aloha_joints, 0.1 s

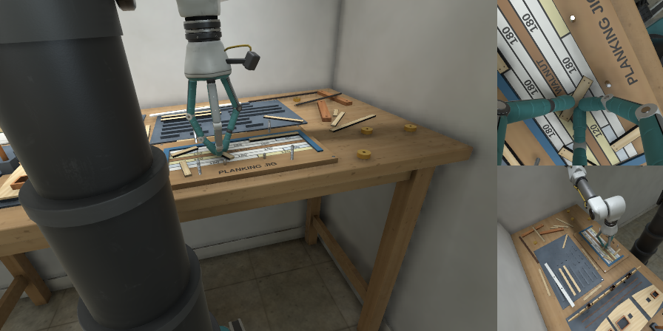R joints 33 54 -77 127 -137 82 137, 231 -156 847, 0 0 -100, -42 91 0, 3, tips 0 -14 198, 5 2 199, -4 2 199. Torso joints 529. Base. Camera -240 -78 1070, 84 -25 -49, -32 -95 -6
[0.570, 0.949, -1.336, 2.210, -2.384, 1.433, 2.390, 0.02, 0.000, -0.014, 0.198, 0.005, 0.002, 0.199, -0.004, 0.002, 0.199, 0.529, 0.000, 0.000, 0.000]

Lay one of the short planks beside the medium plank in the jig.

[0.622, 1.014, -1.351, 2.259, -2.337, 1.431, 2.282, 0.00, 0.000, -0.008, 0.197, -0.005, -0.003, 0.195, 0.005, -0.003, 0.195, 0.529, 0.000, 0.000, 0.000]
